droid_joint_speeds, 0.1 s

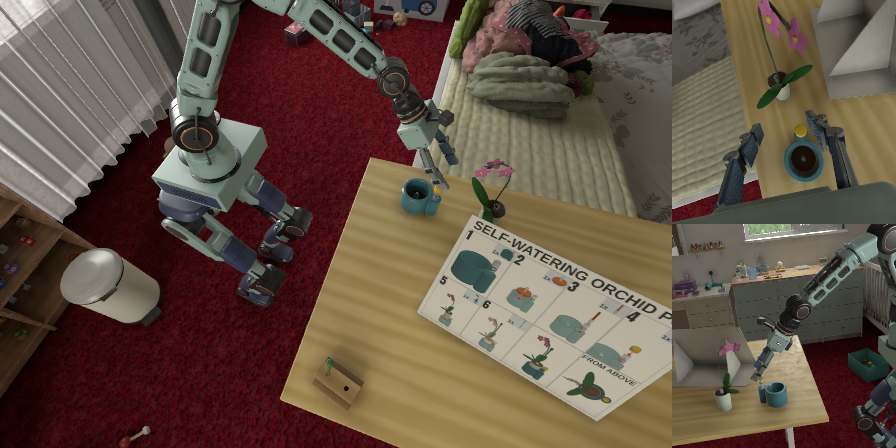R joints -39 27 -27 104 -7 18 30, 650 133 160, 60 -5 -80, -9 -100 0, 75. Torso joints 286. Base. Camera 606 -459 852, -21 45 -87, 94 35 -5

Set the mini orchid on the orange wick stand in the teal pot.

[-1.19, 0.58, -1.18, 0.06, -0.11, -0.30, 1.10, 0.45, 0.000, 0.000, 0.000, 0.00]
